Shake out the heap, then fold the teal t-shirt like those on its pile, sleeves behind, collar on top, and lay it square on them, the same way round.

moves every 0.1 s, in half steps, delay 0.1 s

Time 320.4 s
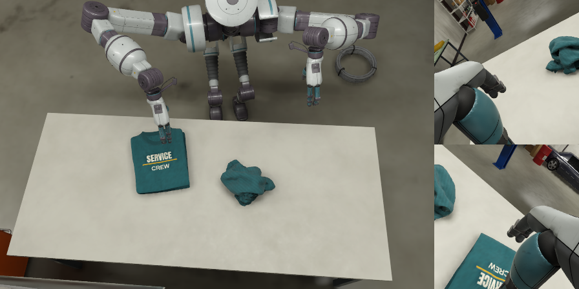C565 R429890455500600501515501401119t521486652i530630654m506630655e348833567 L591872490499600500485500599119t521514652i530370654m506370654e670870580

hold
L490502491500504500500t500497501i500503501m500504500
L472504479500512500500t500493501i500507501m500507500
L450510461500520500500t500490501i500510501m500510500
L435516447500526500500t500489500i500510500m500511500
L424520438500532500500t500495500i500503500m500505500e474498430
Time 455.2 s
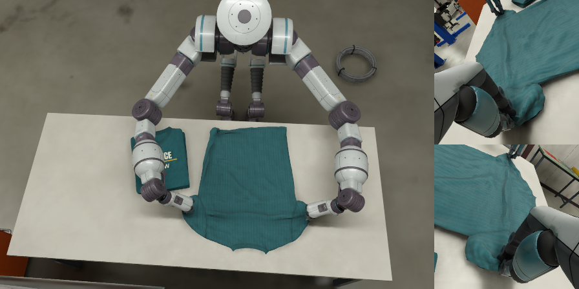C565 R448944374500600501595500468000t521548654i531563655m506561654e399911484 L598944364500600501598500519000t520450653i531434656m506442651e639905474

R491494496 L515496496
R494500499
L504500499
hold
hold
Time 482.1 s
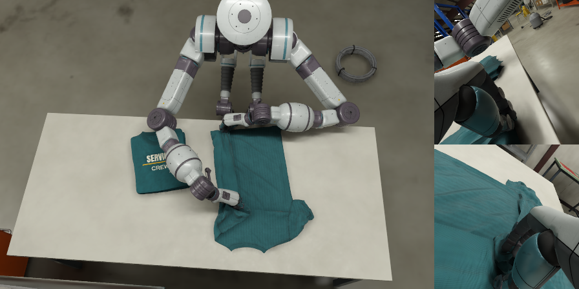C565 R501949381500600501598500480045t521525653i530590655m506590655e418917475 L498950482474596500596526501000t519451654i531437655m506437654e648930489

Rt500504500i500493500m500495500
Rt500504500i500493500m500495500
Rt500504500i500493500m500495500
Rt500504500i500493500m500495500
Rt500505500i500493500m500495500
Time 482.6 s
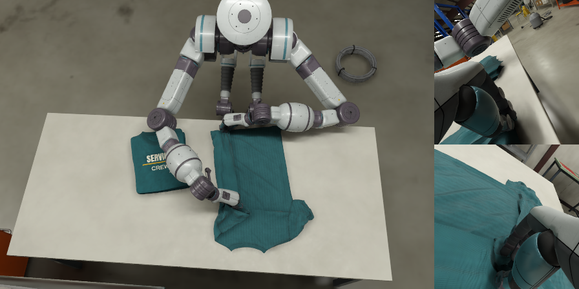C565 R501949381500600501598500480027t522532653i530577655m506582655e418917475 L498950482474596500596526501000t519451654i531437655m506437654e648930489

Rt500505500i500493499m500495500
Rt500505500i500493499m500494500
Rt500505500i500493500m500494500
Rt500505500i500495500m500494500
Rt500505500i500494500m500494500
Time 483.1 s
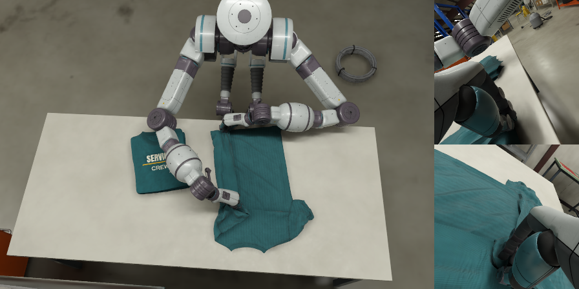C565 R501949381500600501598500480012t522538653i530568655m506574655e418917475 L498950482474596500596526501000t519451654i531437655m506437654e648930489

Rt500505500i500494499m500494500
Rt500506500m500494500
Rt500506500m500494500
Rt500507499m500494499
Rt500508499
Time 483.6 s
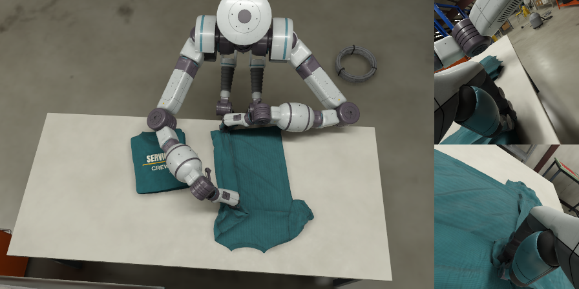C565 R501949381500600501598500480000t521544654i530563655m506564655e418917475 L498950482474596500596526501000t519451654i531437655m506437654e648930489

Rt501512496i499491497m500497498
Rt503523492i498483494m501494497
Rt504534486i498476489m501491495
Rt505535485i499476489m501491495
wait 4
R502490500
R508478502
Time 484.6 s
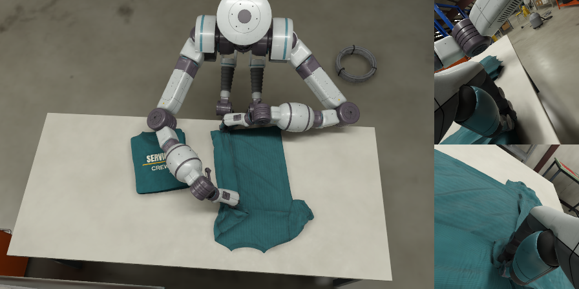C565 R501949381500600501598500480000t520547654i529564655m507561654e418917475 L498950482474596500596526501000t519451654i531437655m506437654e648930489

R516464502
R524462504 L500500500
R533468508e511480490
R542480512
R546486513
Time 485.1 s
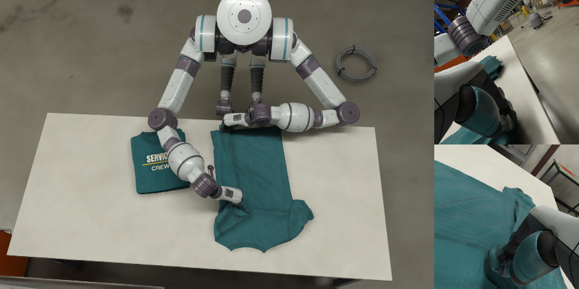C565 R505942382500600501598500480000t520547654i529564655m507561654e420914473 L498950482474596500596526501000t519451654i531437655m506437654e648930489

R548492516
R547498518
R546502522
R544510521
R540516520
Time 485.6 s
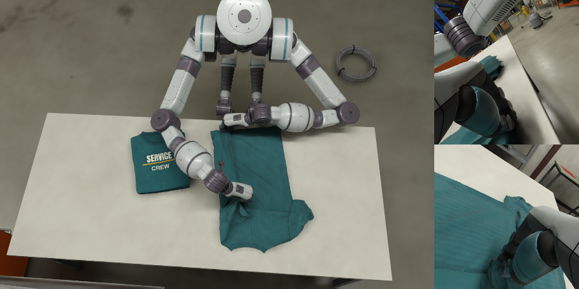C565 R517940386500600501598500480000t520547654i529564655m507561654e424914472 L498950482474596500596526501000t519451654i531437655m506437654e648930489

R538526520
R535528517e506512501
R526528512
R517518508
R507512506
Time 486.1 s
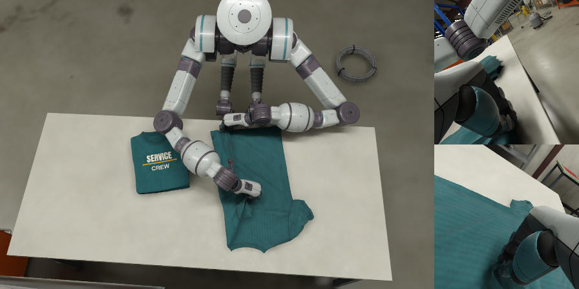C565 R526945391500600501598501480000t520547654i529564655m507561654e426917471 L498950482474596500596526501000t519451654i531437655m506437654e648930489

hold
R500500500
hold
hold
R496490493
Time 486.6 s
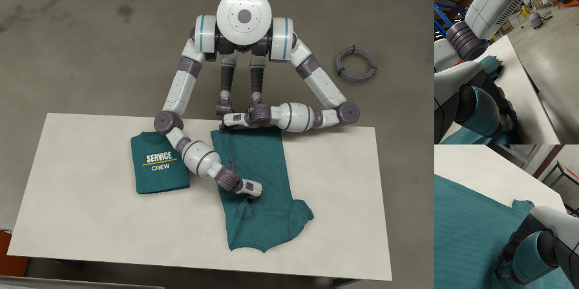C565 R527947391500600501598500480000t520547654i529564655m507561654e426918472 L498950482474596500596526501000t519451654i531437655m506437654e648930489

R491480487
R487468478
R483464475
R478460472
R474460471
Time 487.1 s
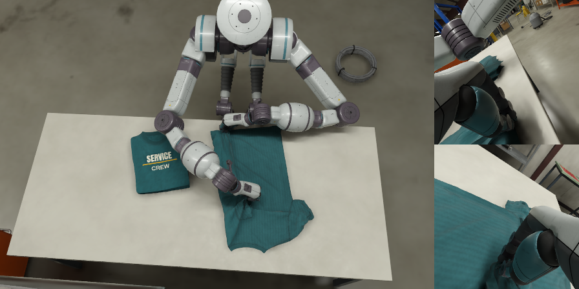C565 R525942388500600501598500480000t520547654i529564655m507561654e428915470 L498950482474596500596526501000t519451654i531437655m506437654e648930489

R473462469500504500500
R471468468500506502500
R466470469498508501500
R464470469498510500500
R462472470500512500500e487474501
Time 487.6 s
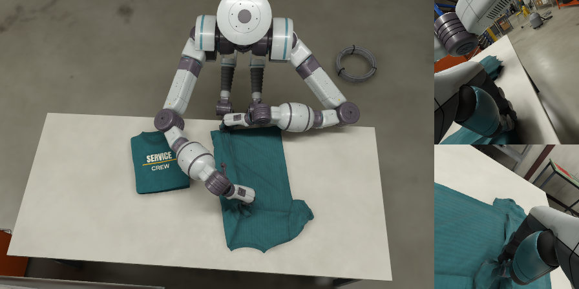C565 R517932379500600500597500476000t520547654i529564655m507561654e429908469 L498950482474596500596526501000t519451654i531437655m506437654e648930489

R462474470500514500500
R460476472500514502500
R459480474500512500500
R457480475498508500500
R454484476498506500500
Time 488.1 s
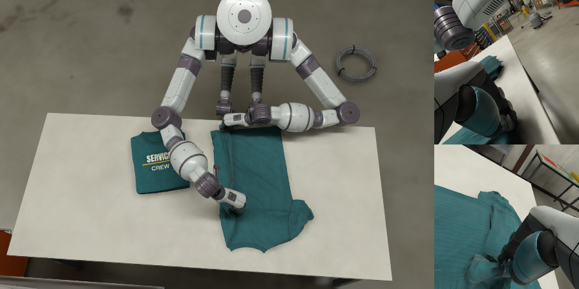C565 R508926373500600501594500466000t520547654i529564655m507561654e426903469 L498950482474596500596526501000t519451654i531437655m506437654e648930489

R452486478500504502500
R449488479
R449490479
R451490482
R460492486
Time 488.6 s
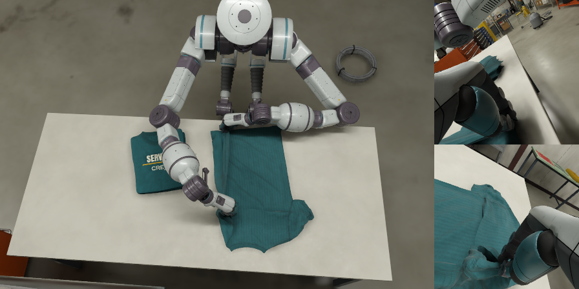C565 R494923366499600500593501463000t520547654i529564655m507561654e424900469 L498950482474596500596526501000t519451654i531437655m506437654e648930489

R471494491e493490502
R486498497e493492502
hold
R500502500500500500500
hold
hold
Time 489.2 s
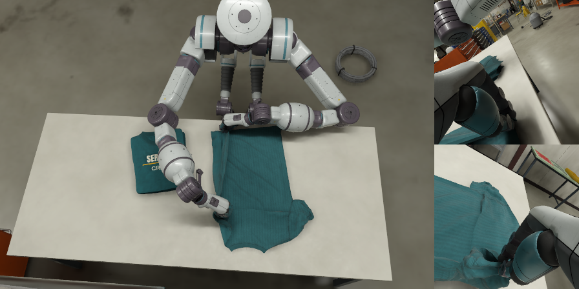C565 R489922365499600500593501463000t520547654i529564655m507561654e423898469 L498950482474596500596526501000t519451654i531437655m506437654e648930489

hold
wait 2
R492498506
R482498514
R468496523
R458496529
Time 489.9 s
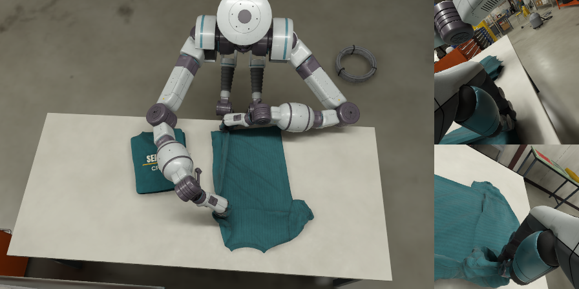C565 R487922366499600500593501463000t520547654i529564655m507561654e421899470 L498950482474596500596526501000t519451654i531437655m506437654e648930489

R454496528
R453500525
R453506524
R453512524e456508526
R454516522
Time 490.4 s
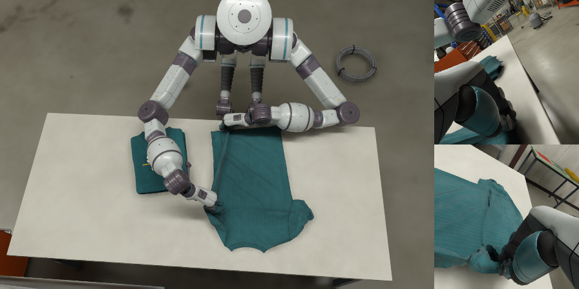C565 R476922373499600500593500463000t520547654i529564655m507561654e409902476 L498950482474596500596526501000t519451654i531437655m506437654e648930489

R454518518
R466518512
R476516506
R489508503
hold
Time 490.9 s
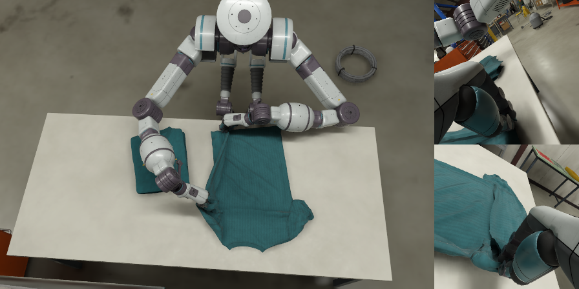C565 R466926377500600500593500463000t520547654i529564655m507561654e402905481 L498950482474596500596526501000t519451654i531437655m506437654e648930489

hold
hold
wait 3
R510494494
R519488488
R533480481
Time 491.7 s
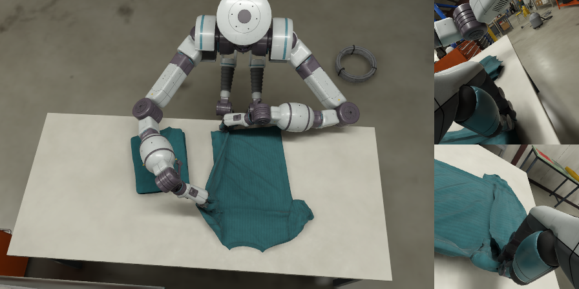C565 R467925377500600500593500463000t520547654i529564655m507561654e402905481 L498950482474596500596526501000t519451654i531437655m506437654e648930489

R541480477
R549482477
R551488477
R552494480500502502500e539482477
R554502482501504504500
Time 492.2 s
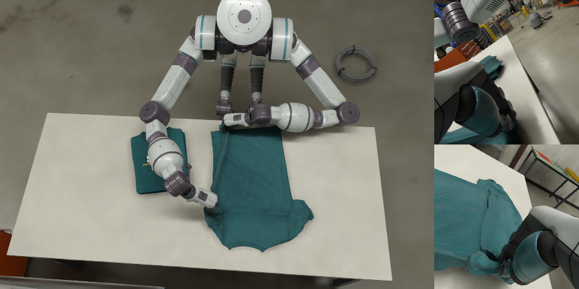C565 R478921371500600501593501463000t520547654i529564655m507561654e412901475 L498950482474596500596526501000t519451654i531437655m506437654e648930489

R555506485501504506500
R557508487501502506500
R556508489502502507500
R556510489503504505500
R556514491501504504500
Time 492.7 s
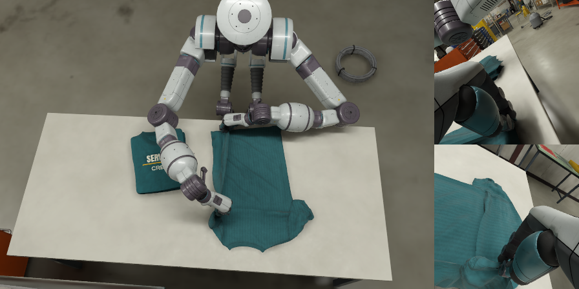C565 R492923368494600503592507461000t520547654i529564655m507561654e422898470 L498950482474596500596526501000t519451654i531437655m506437654e648930489

R553520494501502506500e537494484
R550524496501502506500e534498488
R550526496501504504500e534500488
R550530498501504504500
R546534499503502505500
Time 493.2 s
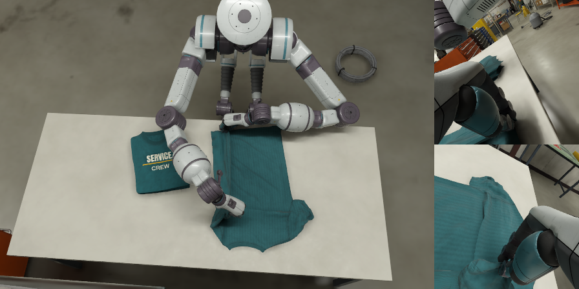C565 R505929366490599505590511458000t520547654i529564655m507561654e432898466 L498950482474596500596526501000t519451654i531437655m506437654e648930489

R544536498503502505500
R544538498503504505500
R542540498501504506500
R537542499501504506500
R535544500502502507500
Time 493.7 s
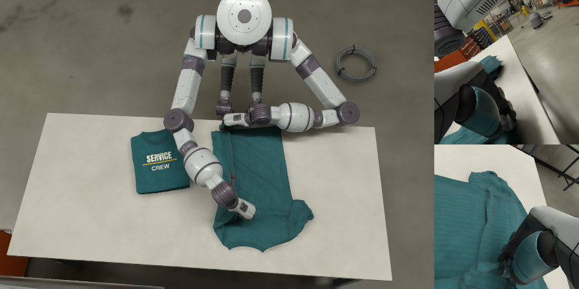C565 R515937366486599507588516456000t520547654i529564655m507561654e442900464 L498950482474596500596526501000t519451654i531437655m506437654e648930489

R533544500503502505500
R527536498501502504500
R516526500
R506514499500502502500
R502506500
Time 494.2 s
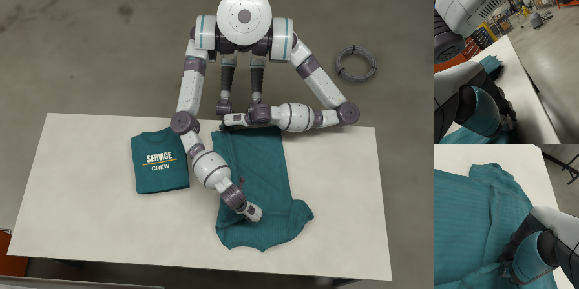C565 R522947366481598509587521455000t520547654i529564655m507561654e449903463 L498950482474596500596526501000t519451654i531437655m506437654e648930489

hold
hold
R504500507 L500502500
R509502513e492498500 L500504500
R510504517 L500506500
R509502515 L500504500
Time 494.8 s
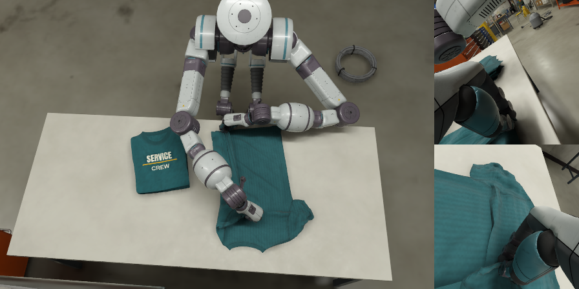C565 R523948367481598509586521454000t520547654i529564655m507561654e448904463 L498950482474596500596526501000t519451654i531437655m506437654e648931489

R506504510
hold
hold
hold
hold
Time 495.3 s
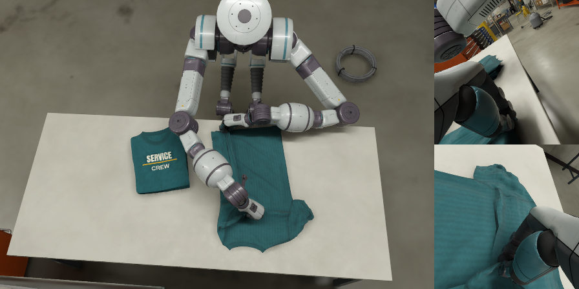C565 R525948369481598509586521454000t520547654i529564655m507561654e447904463 L498951482474596500596526501000t519451654i531437655m506437654e648931489

R500496500t505533486 Lt506466485
Rt503522491i500486494m500499497 L500498500t504478490i498512494m501502497
R500496500t502501497i500508500m499513500 Lt503501497i499493499m500488500
Rt501485500i500519500m499523502 L500498500t502517499i499481500m500483500
Rt501481500i499520500m500520501 Lt503521501i500478500m500484501
Rt500482501i500517499m500514500 Lt501519502i500482500m500486501
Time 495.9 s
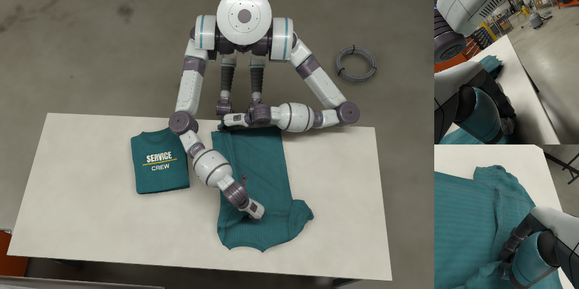C565 R525948369481598509586521454015t522541653i530575655m506578655e447904463 L498950482474596500596526501013t521458652i530425655m506424654e648931489

Rt500493500i500507499m500505499 Lt500508501i500493500m500493501
Rt500499500m500502500 Lt500501500
Ri500499500 Li500501500
hold
hold
hold
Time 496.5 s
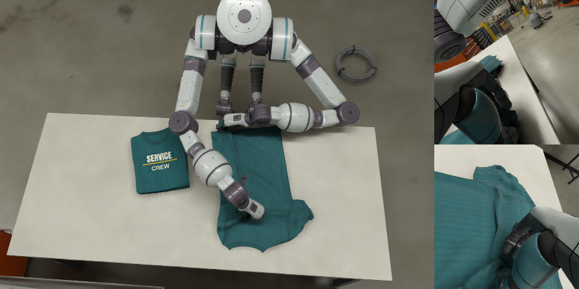C565 R525948369481598509586521454035t522530653i530586654m506586654e447904463 L498950482474596500596526501035t522470653i530414655m506414655e648931489

hold
R498478501 L504478499
R495454503 L509452498
R492428506500498498500 L520426493499498498500e512450486
R488420516499498496500 L534418486499498496500e521440491
R482426524498496493500 L553422476499496494500e534438506
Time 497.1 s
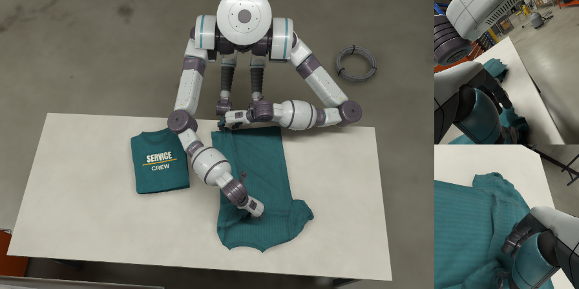C565 R523938370482598509587520455035t522530653i530585654m506586654e446901463 L501940481474597500597526501035t522470653i530414655m506414655e649926488

R479442534496496491500 L568436465502496492500e544446523
R477456542496494491500 L578450459502496490500e550452533
R478464546498494491500 L583460454502496490500e552458540
R480472549498496491500 L586468451502494492500
R481476551498496491500e441508521 L587470449500496492500
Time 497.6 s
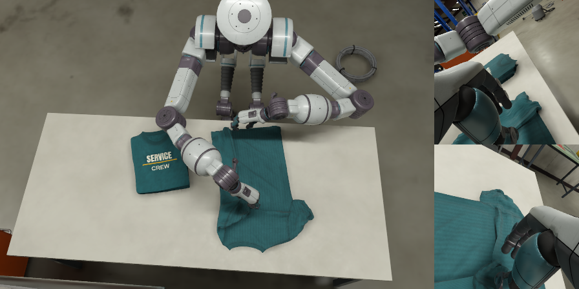C565 R519924380489599505590512458035t522530653i530585654m506586654e432899466 L520925471481598499598519505035t522470653i530414655m506414655e660912493

R481480553498496491500e441510523 L587476447500496490500
R481480553498496491500 L588480445500496490500
R482484555500496492500 L586484443502496492500
R484488556500496492500 L585486440502496492500
R486494558498494493500 L582492436500494490500
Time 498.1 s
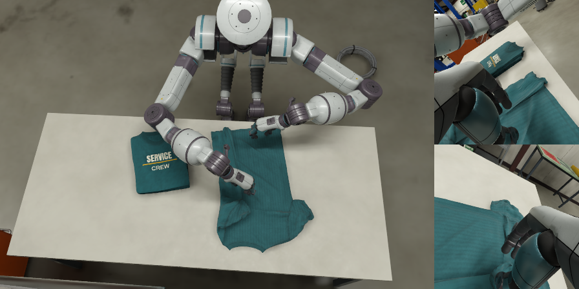C565 R514919394496600501592505461035t522530653i530585654m506586654e417902472 L542919458486599499599514508035t522470653i530414655m506414655e671906504

R487496561498494493500 L580498433500494490500e514484518
R494498566501492496500 L577500430500496492500e511486513
R502500568503492497500e468508521 L576500426501496494500e509490506
R513502571502492499500e476504515 L574504423501496494500
R521504573502492500500 L572504423501496494500
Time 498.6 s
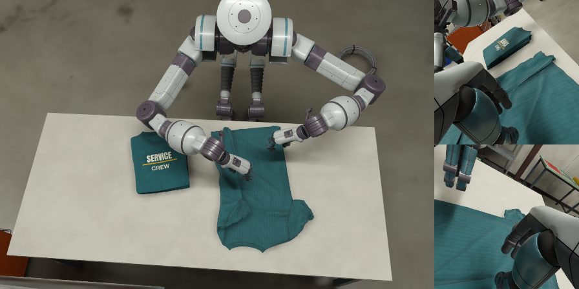C565 R513919410500600500594500466035t522530653i530585654m506586654e406906479 L562919440492600500599508513035t522470653i530414655m506414655e674903509

R529504577502490500500 L568506422499496494500
R533504576502490500500 L567506420499494494500
R537504577500492498500 L564508417499494494500
R543506578500492498500e502506500 L562506414499496494500
R545506579502490500500e505502497 L557508411499496494500
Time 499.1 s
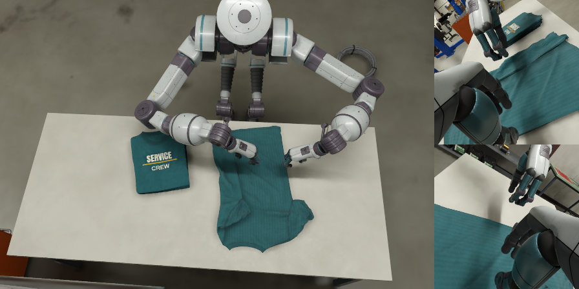C565 R521920430500600499596500473035t522530653i530585654m506586654e404909481 L580920419496600500599504517035t522470653i530414655m506414655e672903506

R547506577502490500500 L553508408499496494500
R551508576502490500500 L546512406499494494500e466494455
R554514575502492499500 L542514403499494496500e462492452
R556520573502492499500 L538516402499494498500
R561526572500492500500 L536524404499494498500
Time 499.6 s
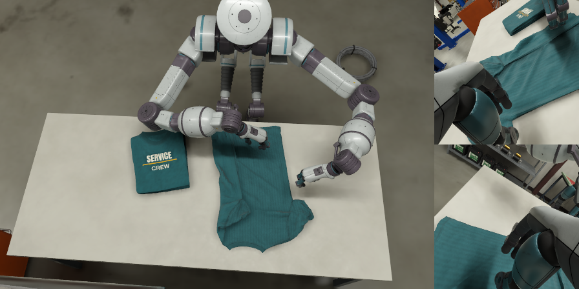C565 R533922448499600500598501481035t522530653i530585654m506586654e407910479 L592922398499600501598501520035t522470653i530414655m506414655e664902495

R565534570500490500500 L533530405
R570538569500490498500 L531534407499496498500
R573544565500492498500e552522482 L529536408499494498500e444494449
R574544561500494500500 L524538411497494497500e441490448
R574546559500492500500 L521538415497494497500e435488447
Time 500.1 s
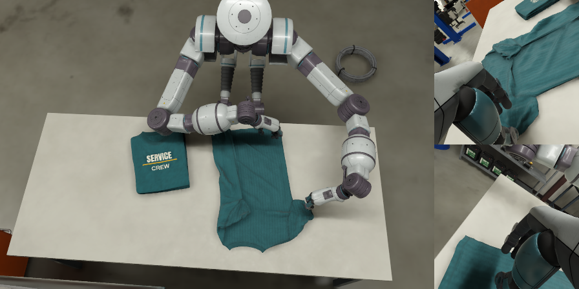C565 R551932467499600500599501489035t522530653i530585654m506586654e418915474 L601930372499600502597501525035t522470653i530414655m506414655e650902482

R573546555500492498500 L518540418
R559538543 L512532433499496498500
R540526528500496498500 L506524452
R521512515 L502512476
hold
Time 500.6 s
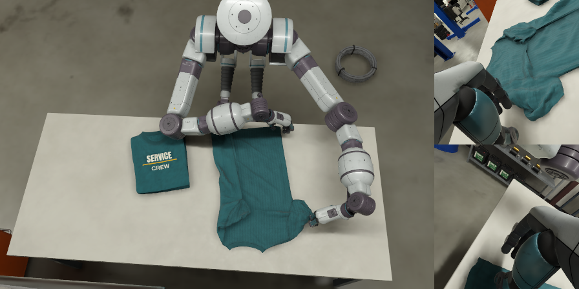C565 R565941477499600500600501493035t522530653i530585654m506586654e432921470 L605937357499600502596501528035t522470653i530414655m506414655e633899469

hold
hold
hold
hold
L499500498
R498500500
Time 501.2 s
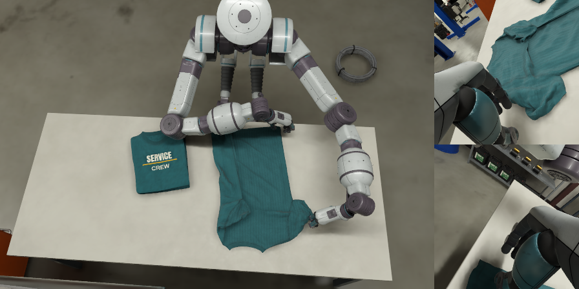C565 R566941478500600500600500494035t522530653i530585654m506586654e433922470 L605938356500600501596500528035t522470653i530414655m506414655e632899468

hold
hold
hold
hold
Re493472494
Re484444490
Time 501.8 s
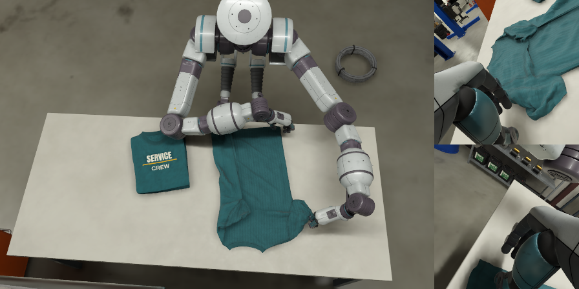C565 R566941478500600500600500494035t522530653i530585654m506586654e433922470 L604938355500600500596500528035t522470653i530414655m506414655e632899468

R500500498e480430489
Re484428490
Re485428492
Re487428495
Re491430496
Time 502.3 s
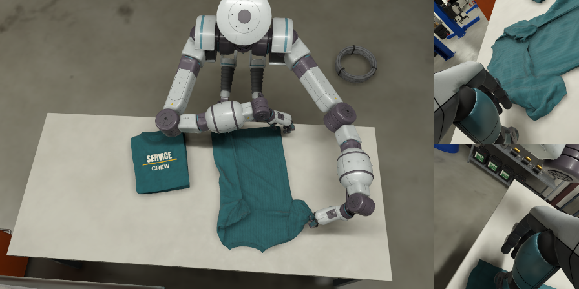C565 R566941478500600500600500494035t522530653i530585654m506586654e429905468 L604938355500600501596500528035t522470653i530414655m506414655e632899468

Re490446498
hold
hold
hold
hold
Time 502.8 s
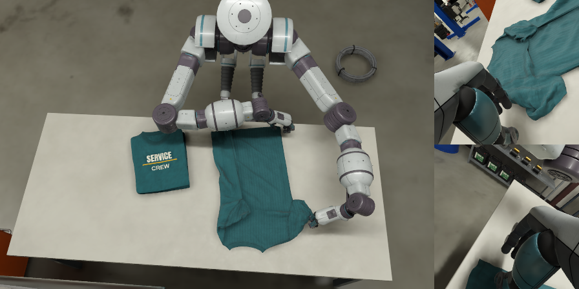C565 R566941478500600500600500494035t522530653i530585654m506586654e427895467 L604938355500600500596500528035t522470653i530414655m506414655e632899468

hold
R501502502t500499500i500502500m500501500 L491502502t500504500i500497500m500496500
R503504503 L481504503500502502500t500505500i500495500m500494500
R503508505500500498500i500501500 L468508505500506502500t500505500m500495500
R503510505 L464510506499508504500
R502516507499500496500 L459516507499510504500
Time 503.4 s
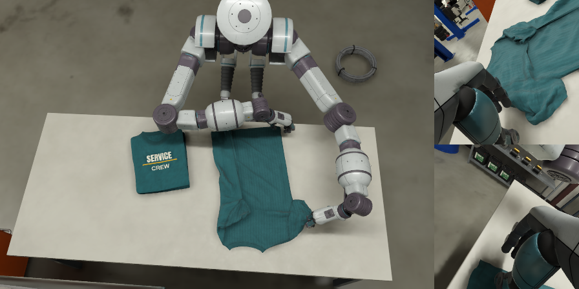C565 R567942478500600500600500494037t521529653i530587654m506587654e428896467 L601939356499600500596501526044t521474653i530410655m506409655e632900468

R504518507 L463522507499510504500
R502524507 L471532507500508502500
R501528504500500498500 L480536505500506502500
R501532504 L486540505500504502500e502516500
R500530502 L491542504
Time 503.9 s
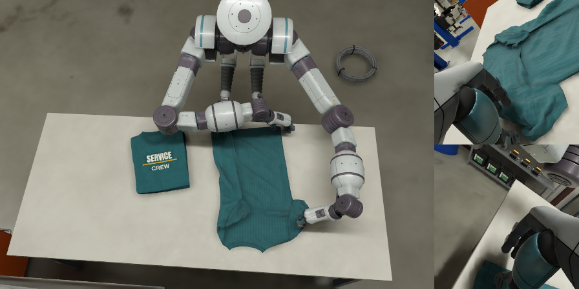C565 R568947480503600500600497494037t521529653i530587654m506587654e427900468 L593945358497600500598503519046t521475653i530409655m506409655e630905468

R500524502e500510502 L498534501
R500516500e498504501 L500524500
R500508500 L500512500
R500504500
L500500500
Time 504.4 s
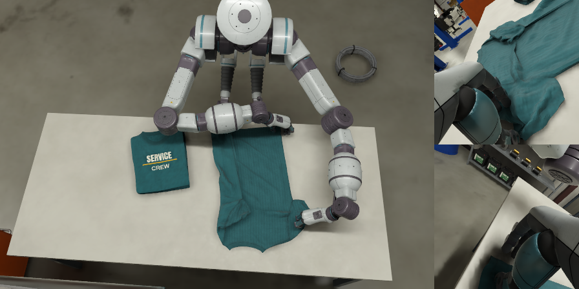C565 R568952480503600500600497494037t521529653i530587654m506587654e427903468 L592952358496600500598504518046t521475653i530409655m506409655e631908469

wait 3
L500502500
R500504500 L500504500
R500506500 L500506500
R500506500 L500506500
R500506500 L500506500
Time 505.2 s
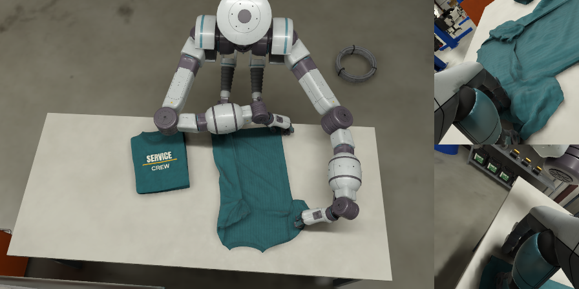C565 R568953480503600500600497493037t521529653i530587654m506587654e427904469 L592953358496600500598504518046t521475653i530409655m506409655e631909469

R500506500 L500508500i500499500
R500508500
hold
R500506498t500500501
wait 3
Rt501499500
hold
Lm500500499
R500506500t500504500i500498500m500497500 Lt500496500i500503500m500504500
Rt500505500i500496500m500496500 L496508499t500495500i500504500m500505500
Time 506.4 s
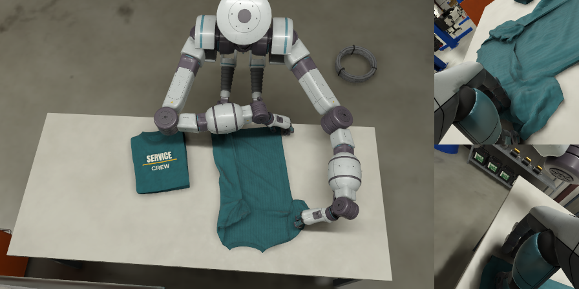C565 R568954480502600500600498493037t521529653i530587654m506587654e427904468 L591953358496600499598504518046t521475653i530409654m506409654e631909469

Rm500496500 L494506499i500504500
Rt500505500i500496500m500496500 L494508499t500495500i500504500m500505500
Rt500505500i500496500m500496500 L497508497t500496500i500504500m500505500
Ri500496500m500496500 L497508497t500496500i500504500m500505500
Rt500505500i500496500m500496500 L494508499t500495500i500504500m500505500
